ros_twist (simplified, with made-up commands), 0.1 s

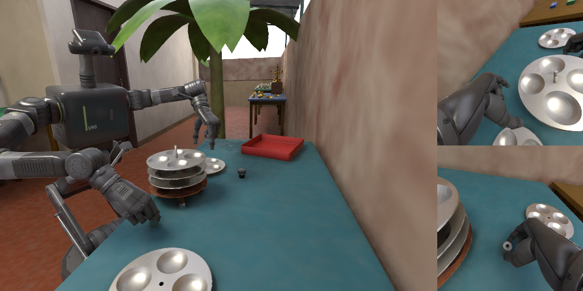R 659 -180 32, 0 43 -90, 100 0 0, 12, tips 15 28 124, 15 65 126, 7 45 63, -10 43 56, -22 42 51. L 613 110 162, -4 -20 -98, -98 19 0, 56, tips 15 2 124, 15 -95 126, 6 -44 74, -10 -41 66, -21 -39 59. Base. Camera 1149 -514 407, -57 76 -30, 81 59 -3

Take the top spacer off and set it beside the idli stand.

right_twist: {linear: {x: -0.026, y: -0.020, z: 0.111}, angular: {x: -0.09, y: 0.01, z: -0.09}}
right_gripper: {position: 0.015}
right_thumb: {thumb_x: -0.002, thumb_y: -0.024, thumb_z: 0.001}
right_index: {index_x: -0.005, index_y: 0.026, index_z: 0.001}
right_middle: {middle_x: 0.000, middle_y: 0.000, middle_z: 0.012}
right_ring: {ring_x: 0.001, ring_y: -0.011, ring_z: 0.011}
right_little: {little_x: 0.000, little_y: 0.000, little_z: 0.000}
left_twist: {linear: {x: 0.001, y: -0.007, z: -0.001}, angular: {x: 0.01, y: 0.00, z: -0.03}}
left_gripper: {position: 0.056}
left_thumb: {thumb_x: 0.000, thumb_y: 0.000, thumb_z: 0.000}
left_index: {index_x: 0.000, index_y: 0.000, index_z: 0.000}
left_middle: {middle_x: 0.000, middle_y: 0.000, middle_z: 0.000}
left_ring: {ring_x: 0.000, ring_y: 0.000, ring_z: 0.000}
left_little: {little_x: 0.000, little_y: 0.000, little_z: 0.000}
cmd_vel: {linear: {x: 0.000, y: 0.000}, angular: {z: 0.00}}
